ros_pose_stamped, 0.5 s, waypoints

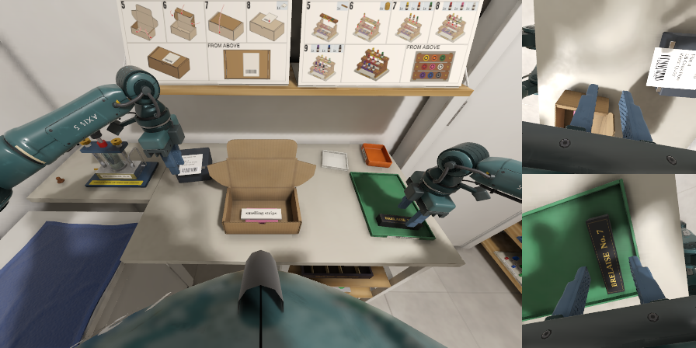R 414 -418 67, 1 0 -100, -99 13 -1, 49. L 491 226 185, -2 -6 -100, 100 -1 -2, 28. Base. Head 0 46. Camera 110 0 545, 70 0 -72, 0 -100 0
right_pose: {position: {x: 0.4140, y: -0.4184, z: 0.0667}, orientation: {x: -0.659, y: 0.752, z: -0.003, w: 0.002}}
right_gripper: {position: 0.0495}
left_pose: {position: {x: 0.4907, y: 0.2257, z: 0.1853}, orientation: {x: 0.711, y: 0.702, z: -0.028, w: 0.012}}
left_gripper: {position: 0.0280}
base: {forward: 0.0000, left: 0.0000, turn_left: 0.000}
head: {pan: -0.001, tilt: 0.801}

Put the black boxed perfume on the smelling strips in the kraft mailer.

right_pose: {position: {x: 0.4157, y: -0.4189, z: 0.0219}, orientation: {x: -0.659, y: 0.752, z: -0.004, w: 0.002}}
left_pose: {position: {x: 0.4907, y: 0.2255, z: 0.1853}, orientation: {x: 0.711, y: 0.702, z: -0.028, w: 0.012}}
head: {pan: -0.002, tilt: 0.801}
